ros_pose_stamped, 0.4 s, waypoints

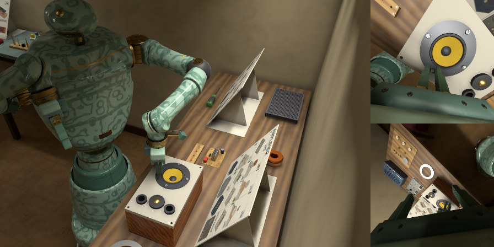R 400 -226 368, 42 2 -91, -89 19 -40, 96. L 488 32 146, 1 0 -100, 80 -61 1, 15. Base. Camera 1134 -411 963, -59 52 -62, 66 76 0
right_pose: {position: {x: 0.3996, y: -0.2257, z: 0.3676}, orientation: {x: -0.622, y: 0.753, z: -0.127, w: 0.171}}
right_gripper: {position: 0.0963}
left_pose: {position: {x: 0.4884, y: 0.0323, z: 0.1456}, orientation: {x: 0.896, y: 0.444, z: 0.002, w: 0.003}}
left_gripper: {position: 0.0148}
base: {forward: 0.0000, left: 0.0000, turn_left: 0.000}

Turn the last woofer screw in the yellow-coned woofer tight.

left_pose: {position: {x: 0.4878, y: 0.0320, z: 0.1449}, orientation: {x: 0.590, y: 0.807, z: 0.002, w: 0.001}}
base: {forward: 0.0000, left: -0.0001, turn_left: 0.000}
